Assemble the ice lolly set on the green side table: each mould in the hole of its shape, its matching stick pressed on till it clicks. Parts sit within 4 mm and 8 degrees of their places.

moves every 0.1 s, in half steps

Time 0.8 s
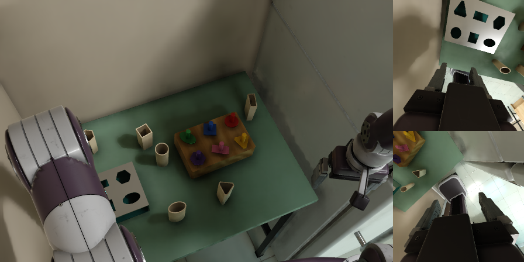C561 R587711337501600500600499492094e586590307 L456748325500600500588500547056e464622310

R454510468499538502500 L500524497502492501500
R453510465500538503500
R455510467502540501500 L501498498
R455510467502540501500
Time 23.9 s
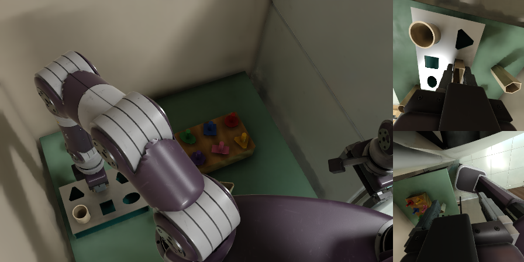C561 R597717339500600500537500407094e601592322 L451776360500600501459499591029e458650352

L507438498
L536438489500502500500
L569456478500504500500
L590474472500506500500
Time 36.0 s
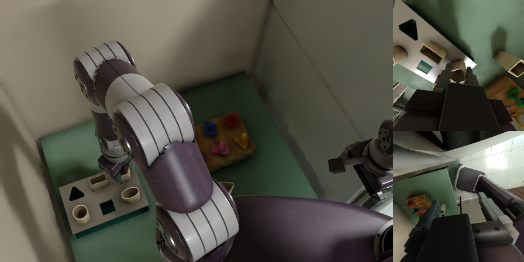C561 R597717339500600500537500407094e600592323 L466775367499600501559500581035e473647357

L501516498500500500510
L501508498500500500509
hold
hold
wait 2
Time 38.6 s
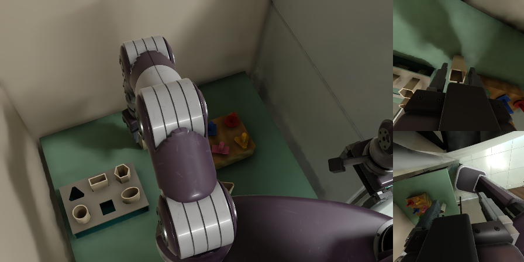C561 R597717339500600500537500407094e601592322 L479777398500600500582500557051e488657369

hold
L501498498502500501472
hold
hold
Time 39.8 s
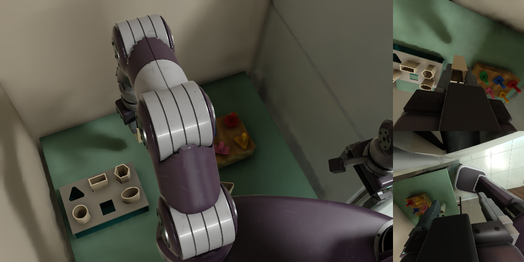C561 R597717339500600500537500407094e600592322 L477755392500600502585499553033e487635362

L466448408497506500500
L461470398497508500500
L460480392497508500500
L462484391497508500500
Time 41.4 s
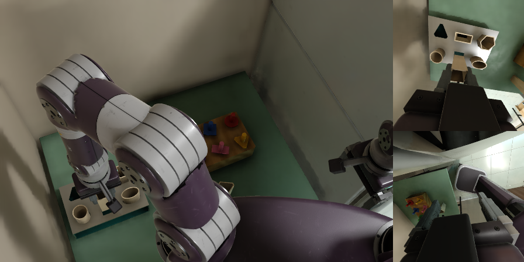C561 R597717339500600500537500407094e600592323 L458759344500600500591500541033e466633337

L500534500
L500524500502500501500
L501518498
L503516497
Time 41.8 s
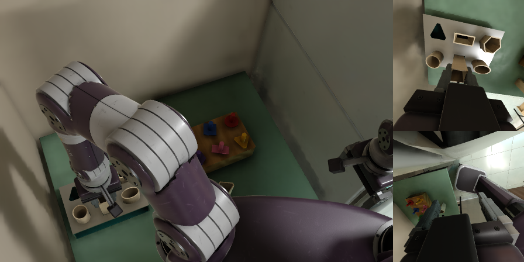C561 R597717339500600500537500407094e600592323 L458766344500600500591500540033e464639339

L503518500
L503518500
L501518498
L501518498
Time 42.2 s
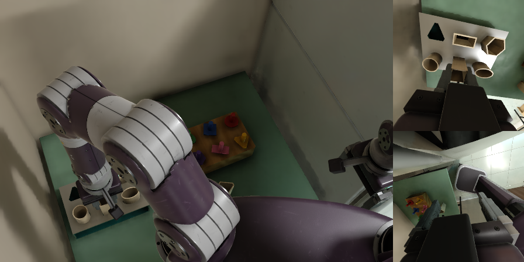C561 R597717339500600500537500407094e600592323 L458770344500600501591500540033e463643340

L501520498
L501522498
L501520498
L501516498500500500510
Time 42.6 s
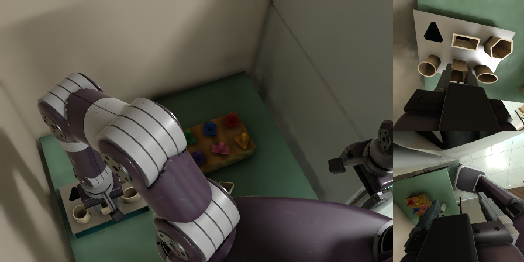C561 R597717339500600500537500407094e600592323 L458775344500600500591500540033e462648340

L501508498500500500509
hold
hold
L503498500
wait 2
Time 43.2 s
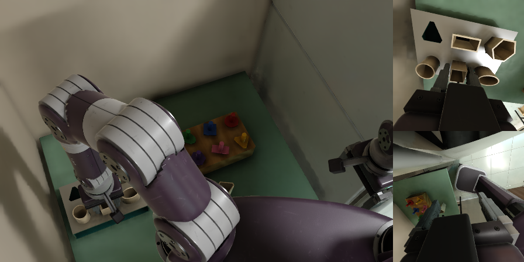C561 R597717339500600500537500407094e600592323 L458776344500600500591500540042e462649340

hold
Re501500498 L501468498e499470502
Re503500497 L507440501e499440507
Re503500497 L538438508e519440524
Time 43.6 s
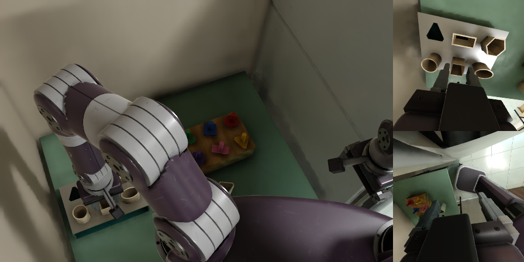C561 R597717339500600500537500407094e601592322 L459769345499600501591500541042e462643341

L572456520500498500500
L593476527
L602490529500498500512
L604496529
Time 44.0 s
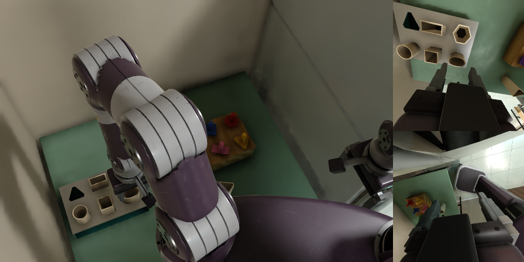C561 R597717339500600500537500407094e601592322 L478764351498600500591501542054e475637351

L603496527
L602496522
L605496513501498496500
L606496509
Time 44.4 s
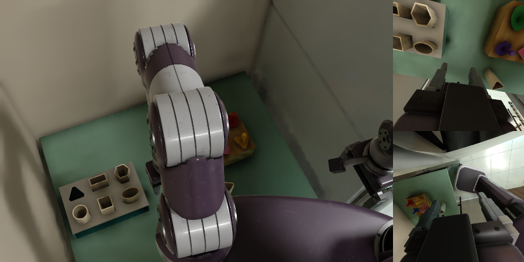C561 R597717339500600500537500407094e601592322 L500764355499600500590501543054e496637360

L605498506
L605498506500498497500
L605498506
L604498507
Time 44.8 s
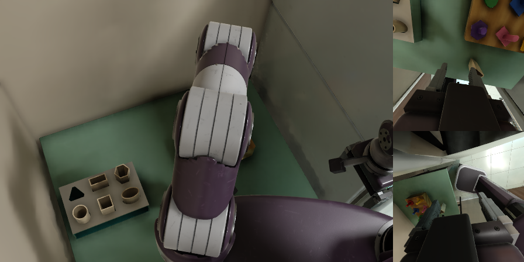C561 R597717339500600500537500407094e601592322 L522763357499600500590501544054e520636361

L598502508
L576512507501498498500
L550520503
L526514501
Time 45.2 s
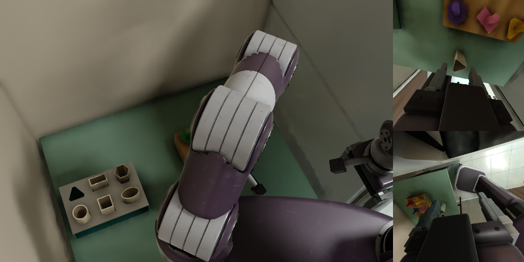C561 R597717339500600500537500407094e601592322 L536766358499600500589501545054e536639358

hold
hold
hold
hold
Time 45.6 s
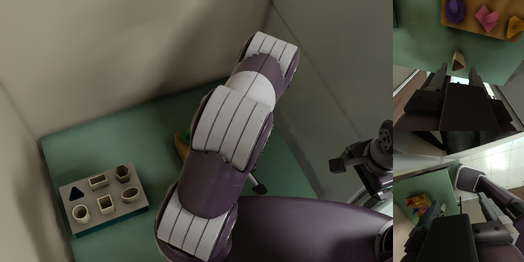C561 R597717339500600500537500407094e601592322 L537766358499600500589500545054e537639358

hold
L501524498501502498500
L501546498
L498548499500502500500
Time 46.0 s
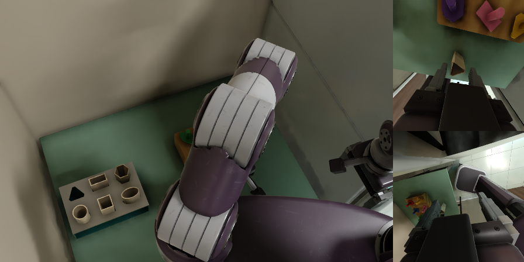C561 R597717339500600500537500407094e601592322 L537773358500600501590500544054e537644359

L500538500
L500522500
L500506497
hold
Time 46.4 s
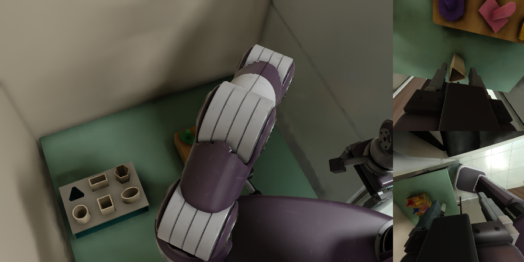C561 R597717339500600500537500407094e601592322 L537777358500600500590500544054e538650360

L500498497500500500471
hold
hold
hold
L498494499
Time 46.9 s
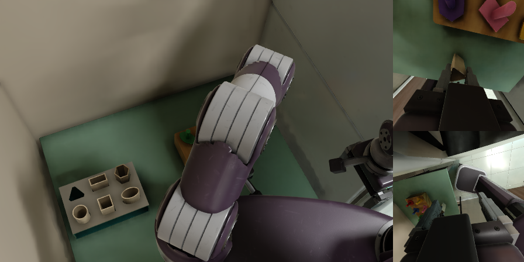C561 R597717339500600500537500407094e601592322 L537777358500600500590500544035e538650360

L498468499501492498500
L496438499500482500500
L484414497500472500500
L470406495500466500500
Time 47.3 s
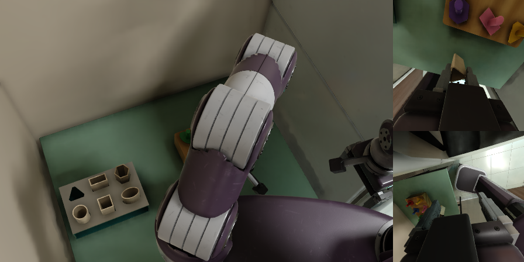C561 R597717339500600500537500407094e601592322 L536766358500600501584499554035e535638358

L447414494500462500500
L426430494499460502500
L409456493499460502500
L400478494499460502500
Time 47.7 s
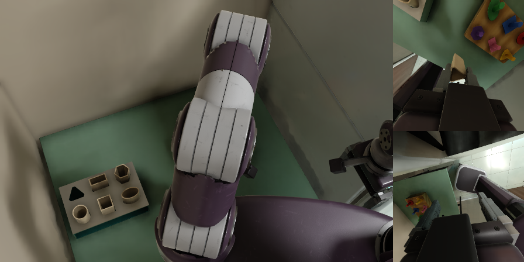C561 R597717339500600500537500407094e601592322 L521751357501600501566499575035e520624355

L395490494499460502500
L393492493499462502500
L394494491500462503500
L394494491500460503500
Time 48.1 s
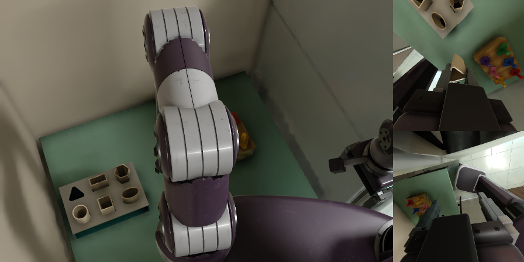C561 R597717339500600500537500407094e601592322 L499749356501600501543499590035e498622354

L395492494500460503500
L395492494499460502500
L393492496499460502500
L393494496499460502500
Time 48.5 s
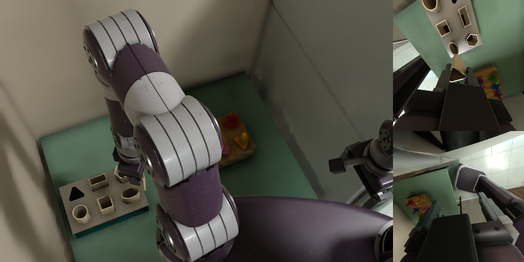C561 R597717339500600500537500407094e601592322 L477748355500600500515500599035e480621349

L390492496499462502500
L389490497502462501500
L392492494502460501500
L393500493499460502500
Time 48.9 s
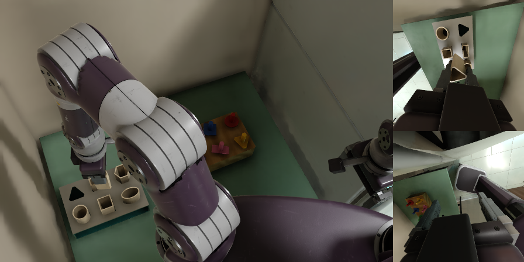C561 R597717339500600500537500407094e601592322 L457747355500600501491499600035e467622342

L402520492499462502500
L415538495500464503500
L444548497500470503500
L476546498500480503500
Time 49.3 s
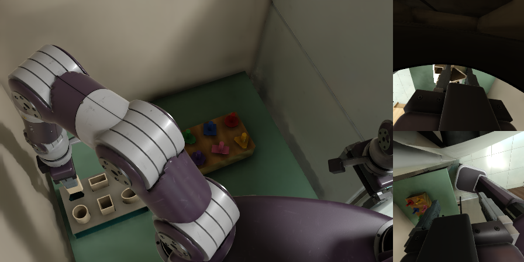C561 R597717339500600500537500407094e601592322 L437754354501600500463500593035e457631339

L494528498500490503500
L501510498
hold
L503498497
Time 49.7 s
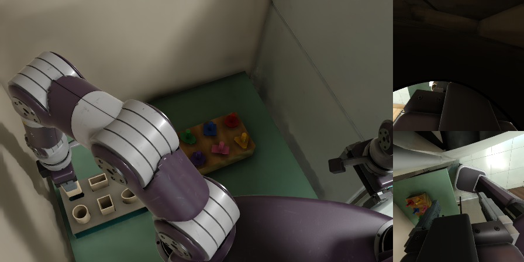C561 R597717339500600500537500407094e601592322 L436758354499600500459500591035e456635340

hold
hold
L500516500
L502532501
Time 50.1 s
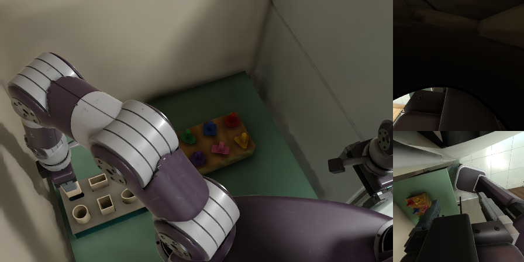C561 R597717339500600500537500407094e601592322 L436759354500600500459500591035e455636340

L502532501502500501500
L500524500
L501518498
L503516497
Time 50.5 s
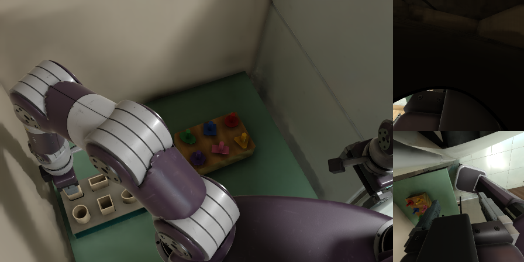C561 R597717339500600500537500407094e601592322 L436766354499600501459499591035e454642341

L501516498
L500518500
L503518500
L503518500
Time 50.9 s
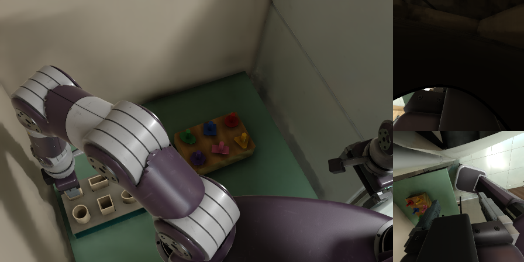C561 R597717339500600500537500407094e601592322 L436770354499600501459499591035e453646341

L501520498
L501522498
L501520498
L501516498500500500510
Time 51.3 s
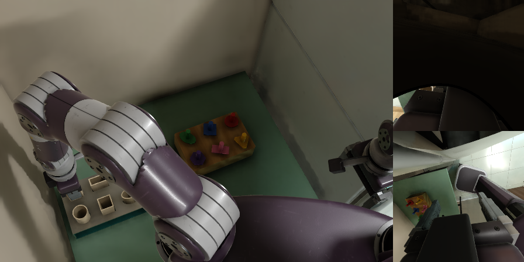C561 R597717339500600500537500407094e601592322 L436775354499600501459499591035e452650342

L501508498500500500509
hold
hold
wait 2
L503468500
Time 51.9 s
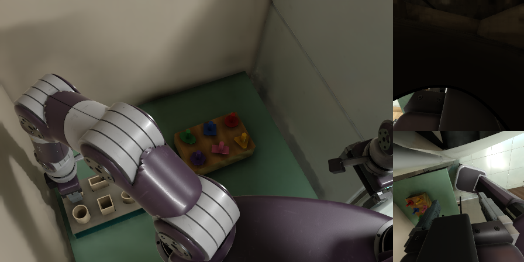C561 R597717339500600500537500407094e601592322 L436776354499600501459499591044e452651342

L509440502500502500500
L537438518500510500500
L571454534500516500500
L592472547500520500500
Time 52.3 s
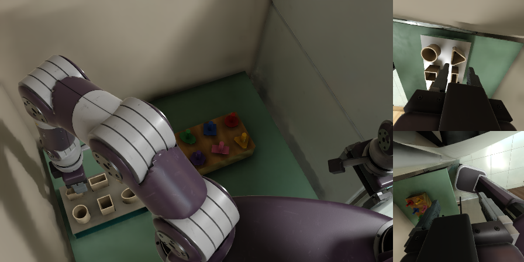C561 R597717339500600500537500407094e601592322 L443765358499600501465499593044e458640345

L598486552500522500488
L599494553500522497500
L599494553500522497500
L601494552501524498500
